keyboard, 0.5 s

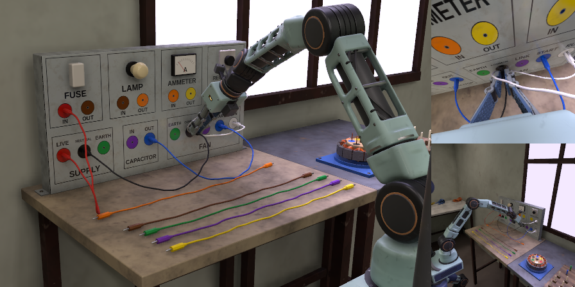R -43 392 1520, -47 71 52, 75 1 66, 10. Base. Camera 504, 1 28 96, 100 -2 0

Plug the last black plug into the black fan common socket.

> a7 w8 x10
